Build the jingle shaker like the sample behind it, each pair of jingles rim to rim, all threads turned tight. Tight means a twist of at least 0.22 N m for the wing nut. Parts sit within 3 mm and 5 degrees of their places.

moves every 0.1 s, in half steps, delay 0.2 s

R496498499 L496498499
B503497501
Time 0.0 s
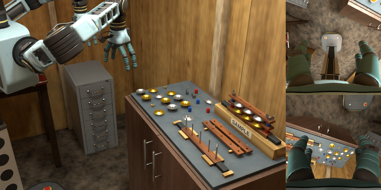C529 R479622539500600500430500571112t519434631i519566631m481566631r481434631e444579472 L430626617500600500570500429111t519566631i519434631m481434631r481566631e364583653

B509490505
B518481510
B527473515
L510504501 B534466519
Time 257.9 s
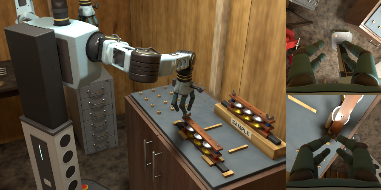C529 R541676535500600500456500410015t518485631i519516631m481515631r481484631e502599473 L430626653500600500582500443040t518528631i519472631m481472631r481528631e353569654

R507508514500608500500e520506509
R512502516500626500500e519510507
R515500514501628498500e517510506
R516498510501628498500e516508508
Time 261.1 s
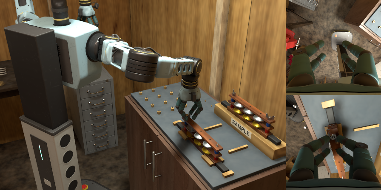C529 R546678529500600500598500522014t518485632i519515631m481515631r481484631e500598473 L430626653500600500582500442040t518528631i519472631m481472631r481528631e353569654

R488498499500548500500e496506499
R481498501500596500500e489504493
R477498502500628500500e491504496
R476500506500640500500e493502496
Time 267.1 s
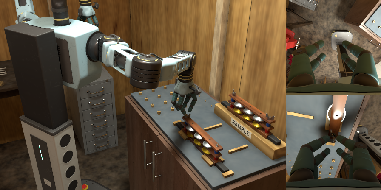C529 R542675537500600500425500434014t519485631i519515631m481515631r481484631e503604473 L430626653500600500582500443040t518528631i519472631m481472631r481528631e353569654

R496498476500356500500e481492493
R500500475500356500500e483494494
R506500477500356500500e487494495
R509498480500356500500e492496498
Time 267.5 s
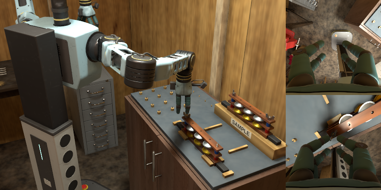C529 R541674533500600500515500401014t519485631i519515631m481515631r481484631e498602471 L430626653500600500582500442040t518528631i519472631m481472631r481528631e353569654

R513498483500356500500e496498499
R518498488500356500500e505498503
R520504493500356500500e510500503
R521508497500354500500e514502504
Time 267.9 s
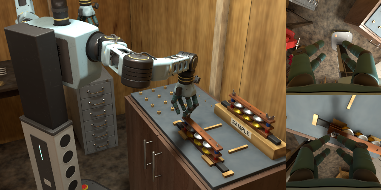C529 R542674530500600500580500440015t519485631i519515631m481515631r481484631e497601471 L430626653500600500582500442040t518528631i519472631m481472631r481528631e353569654

R520514501501356498500e518502509
R517518505501372498500e520502509
R504518501500454500500e511502505
R491514496500540500500e498500499
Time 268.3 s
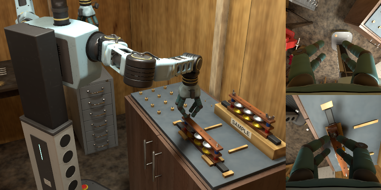C529 R546675529500600500597500524015t519485631i519515631m481515631r481484631e499602472 L430626653500600500582500442040t518528631i519472631m481472631r481528631e353569654

R487508495500564500500
R490502497501542498500
hold
hold
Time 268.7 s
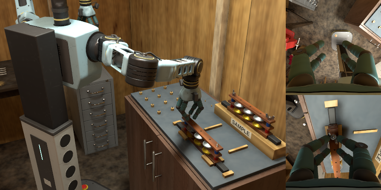C529 R547678529500600500596500528015t519485631i519515631m481515631r481484631e500602472 L430626653500600500582500442040t518528631i519472631m481472631r481528631e353569654

hold
R490498497500550500500
R482498499500598500500e491502496
R477498502500632500500e491504496
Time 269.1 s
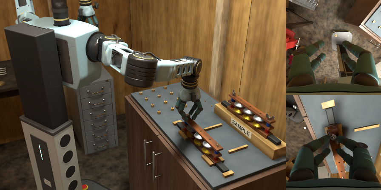C529 R546678529500600500598500520015t519485631i519515631m481515631r481484631e499601472 L430626653500600500582500442040t518528631i519472631m481472631r481528631e353569654

R476498506500640500500e493504496
R479500511500644500500e497504497
R481500516500644500500e501506498
R485498519500644500500e509508504
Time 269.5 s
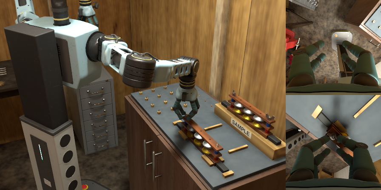C529 R543678529500600500589500455015t519485631i519516631m481515631r481484631e498602471 L430626653500600500582500442040t518528631i519472631m481472631r481528631e353569654

R491498520500644500500e512510503
R494498523500646500500t500500499e517512506
R500500523500646500500i500499499e519512507
R505500522501644498500e519510507
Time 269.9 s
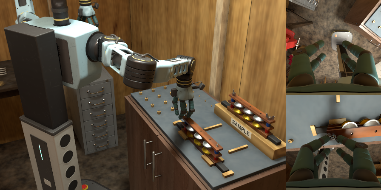C529 R541678532500600500522500402015t519485631i519516631m481515631r481484631e499603472 L430626653500600500582500442040t518528631i519472631m481472631r481528631e353569654

R509498519501644498500e520508509
R512498516501644498500i500498500e522508512
R517498513500644500500e520508509
R519498507500644500500t500502499i500495498m500495498r500506498e516508508
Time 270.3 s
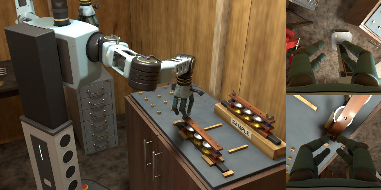C529 R542679536500600500438500422016t519484631i519516631m481515631r481484631e503605473 L430626653500600500582500442040t518528631i519472631m481472631r481528631e353569654

R518498503500628500500t500506498i500489496m500489496r500512496e511506505
R504494501500546500500t500509497i500485494m500485494r500516493e501502498
R490488499500452500500r500512495
R479482494500386500500t500505499i500492498m500495499r500505498e486492492
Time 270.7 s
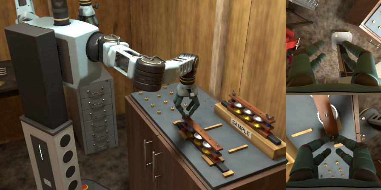C529 R545679538500600500400500497013t519485630i519514630m481512629r481489630e506606475 L430626653500600500582500442040t518528631i519472631m481472631r481528631e353569654

R475478491500362500500t500500501i500500501m500499500r500499500e477494486
R479480486500358500500t500493503i500511504m500509503r500490503e476492488
R482484483500356500500e474494487
R487490480500356500500e474492487
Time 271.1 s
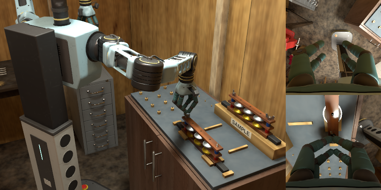C529 R543676537500600500418500443000t519491629i519506628m481507628r481493628e503605473 L430626653500600500582500442040t518528631i519472631m481472631r481528631e353569654

R492494477500356500500e476494490
R496498476500356500500e478492490
R500500475500356500500e480494491
R506500479500356500500e487494495
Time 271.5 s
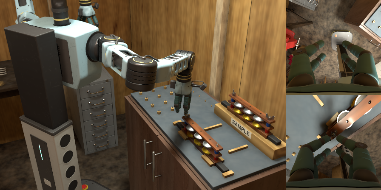C529 R541674534500600500482500402014t519485631i519515631m481515631r481485631e499604472 L430626653500600500582500443040t518528631i519472631m481472631r481528631e353569654

R509498480500356500500e492494498
R515498483500356500500e499496502
R518500488500356500500e505498503
R521504491500356500500e508500502
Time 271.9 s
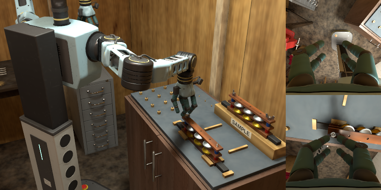C529 R542674530500600500565500424015t519485631i519515631m481515631r481484631e497603471 L430626653500600500582500442040t518528631i519472631m481472631r481528631e353569654

R521508497500356500500e514500504
R520514501500356500500e519500507
R517518505500372500500e522500510
R504518501500454500500e511500505
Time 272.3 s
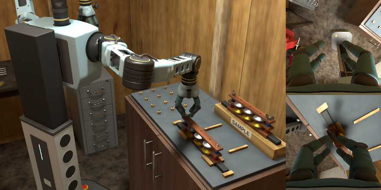C529 R546675529500600500600500502015t519485631i519515631m481515631r481484631e498603471 L430626653500600500582500442040t518528631i519472631m481472631r481528631e353569654

R490514497501548498500e496500499
R479506494499614498500e487500495
R474502497500638500500e484502492
R473500501500642500500e486504492
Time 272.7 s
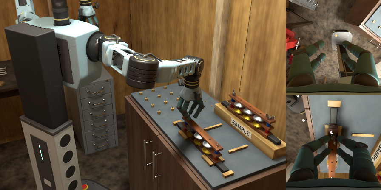C529 R547678529500600500592500538015t519485631i519515631m481515631r481484631e500603472 L430626653500600500582500442040t518528631i519472631m481472631r481528631e353569654

R476500506500644500500e489504493
R479498511500644500500e495504497
R482498514500644500500e502506501
R485498519500644500500e509508504
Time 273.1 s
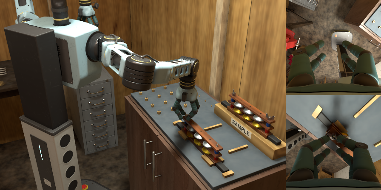C529 R543679529500600500589500455015t518484631i519516631m481515631r481484631e498604471 L430626653500600500582500442040t518528631i519472631m481472631r481528631e353569654

R489500520500644500500i500499500e513508505
R494500523500644500500e517512506
R500500523501644498500e520512509
R505498522501646498500e520510509
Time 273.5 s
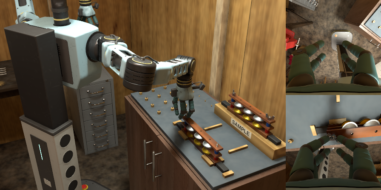C529 R541679533500600500511500401016t518484631i519516631m481515631r481484631e500605472 L430626653500600500582500442040t518528631i519472631m481472631r481528631e353569654

R509498519500646500500e522510510
R512498516500644500500t500501499e520510509
R517500513500644500500e520510509
R519500507500644500500e518510509
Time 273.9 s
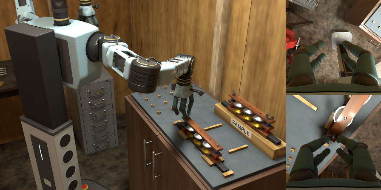C529 R542679536500600500437500422016t518484631i519516631m481515631r481484631e502607473 L430626653500600500582500442040t518528631i519472631m481472631r481528631e353569654

R518498503501628498500e511506507
R504494501501546498500i500498499e502500501
R490488499501452498500t501501500
R478480496500386500500e486494492
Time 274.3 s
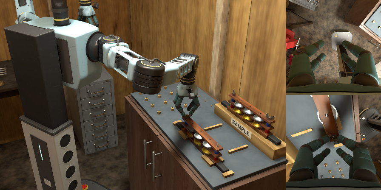C529 R545679538500600500400500497016t518484631i519516631m481515631r481484631e506608475 L430626653500600500582500442040t518528631i519472631m481472631r481528631e353569654

R475478491500362500500e480496491
R479480486500358500500i500501500e478496490
R482484481500356500500t499499500e476490490
R487490478500356500500e476492490
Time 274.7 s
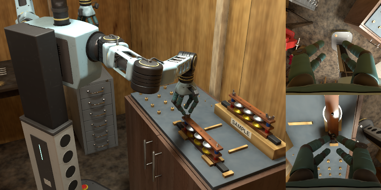C529 R543676537500600500418500443013t519485631i519514631m481515631r481484631e502607473 L430626653500600500582500443040t518528631i519472631m481472631r481528631e353569654

R490496477500356500500e476492490
R494498476500356500500e479492492
R500498475500356500500e485494496
R506498479500356500500e487492495
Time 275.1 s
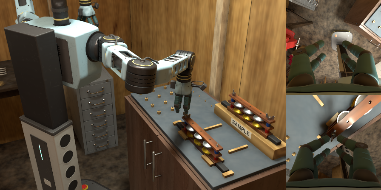C529 R541674534500600500493500400015t518484631i519516631m481515631r481484631e498606471 L430626653500600500582500442040t518528631i519472631m481472631r481528631e353569654

R511498480500356500500e494494498
R515500483500356500500e498498499
R518500488500356500500e504496501
R519504492500356500500e508498502
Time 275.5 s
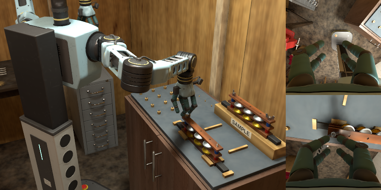C529 R542674530500600500565500424015t518484631i519516631m481515631r481484631e496605470 L430626653500600500582500442040t518528631i519472631m481472631r481528631e353569654

R521508497500356500500e518498509
R520514501500356500500e519500507
R517518505501372498500e520498509
R506518502501454498500e509498504
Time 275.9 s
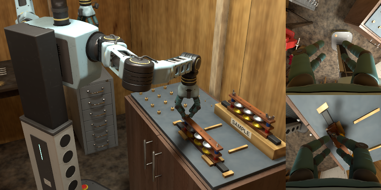C529 R545675529499600500600501502015t518484631i519516631m481515631r481484631e498604471 L430626653500600500582500442040t518528631i519472631m481472631r481528631e353569654

R491514496500540500500e498500499
R487508495500564500500e494504498
hold
R494500498501514498500
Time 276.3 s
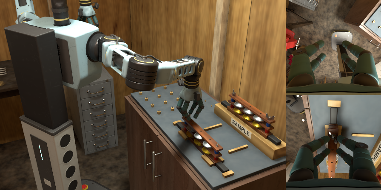C529 R547678529500600500592500539015t518484631i519516631m481515631r481484631e500604472 L430626653500600500582500442040t518528631i519472631m481472631r481528631e353569654

hold
R498498499
R496498499500508500500
R490498499500550500500
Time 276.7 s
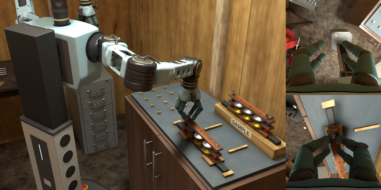C529 R546679529500600500598500522015t518484631i519516631m481515631r481484631e499604471 L430626653500600500582500442040t518528631i519472631m481472631r481528631e353569654

R482498499500596500500e491500496
R477498502500628500500e489508495
R476498506500640500500e491510496
R479500511500644500500e497508497
